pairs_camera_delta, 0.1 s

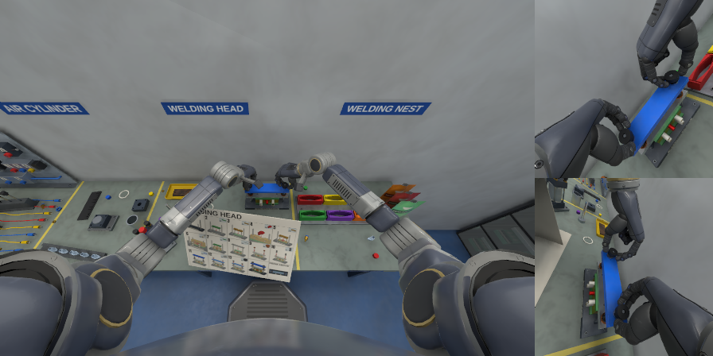R 78 31 777, 1 58 81, -83 -45 33, 23, tips 15 28 123, 24 67 125, 6 66 124, -9 40 58, -22 40 53. L -77 29 775, 1 58 81, -34 77 -54, 26, tips 17 -26 124, 24 -66 125, 7 -67 125, -9 -41 57, -22 -40 51. Base. Head 0 54. Camera 821, 0 -58 -81

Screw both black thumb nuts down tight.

R: position x=+0 y=+0 z=+0 rotation rx=-0.1 ry=-14.1 rz=-18.8 grip=-2 thumb thumb_x=-1 thumb_y=+2 thumb_z=-1 index index_x=+0 index_y=+0 index_z=+0 middle middle_x=+0 middle_y=-1 middle_z=+0 ring ring_x=+0 ring_y=+0 ring_z=+0 little little_x=+0 little_y=+0 little_z=+0 | L: position x=-1 y=+0 z=+1 rotation rx=-0.1 ry=-14.1 rz=-18.8 grip=-1 thumb thumb_x=+0 thumb_y=-1 thumb_z=+0 index index_x=+0 index_y=+0 index_z=+0 middle middle_x=+0 middle_y=+1 middle_z=+0 ring ring_x=+0 ring_y=+0 ring_z=+0 little little_x=+0 little_y=+0 little_z=+0 | base forward=+0 left=+0 turn_left=+0.0
